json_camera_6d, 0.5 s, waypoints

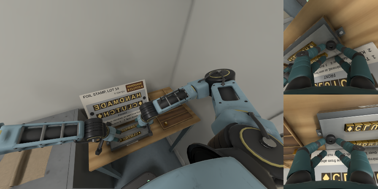R 11 179 601, -9 48 87, -95 22 -21, 24, tips 18 -20 131, 19 20 132, -19 19 131, -19 -18 131. L -165 234 547, 7 48 88, -98 -15 16, 24, tips 19 20 131, 19 -20 131, -19 -20 131, -19 19 131. Base. Head -28 45. Camera 1459, 0 -71 -71
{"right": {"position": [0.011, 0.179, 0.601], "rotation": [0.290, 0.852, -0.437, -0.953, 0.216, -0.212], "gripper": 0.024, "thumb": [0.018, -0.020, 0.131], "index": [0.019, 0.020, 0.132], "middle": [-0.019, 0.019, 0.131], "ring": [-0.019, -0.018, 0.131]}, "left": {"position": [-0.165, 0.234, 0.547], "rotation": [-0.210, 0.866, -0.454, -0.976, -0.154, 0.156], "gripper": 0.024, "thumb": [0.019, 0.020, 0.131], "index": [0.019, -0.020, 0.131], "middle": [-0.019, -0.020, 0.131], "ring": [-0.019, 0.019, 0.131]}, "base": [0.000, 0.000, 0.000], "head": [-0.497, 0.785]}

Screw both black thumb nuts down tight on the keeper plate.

{"right": {"position": [0.011, 0.179, 0.601], "rotation": [0.303, 0.847, -0.436, -0.949, 0.225, -0.223], "gripper": 0.004, "thumb": [0.018, -0.004, 0.124], "index": [0.019, -0.007, 0.119], "middle": [-0.019, -0.004, 0.121], "ring": [-0.019, 0.005, 0.121]}, "left": {"position": [-0.165, 0.234, 0.547], "rotation": [-0.195, 0.869, -0.455, -0.979, -0.143, 0.147], "gripper": 0.006, "thumb": [0.018, 0.008, 0.127], "index": [0.019, -0.004, 0.126], "middle": [-0.019, -0.006, 0.127], "ring": [-0.019, 0.005, 0.127]}, "base": [0.000, 0.000, 0.000], "head": [-0.497, 0.785]}
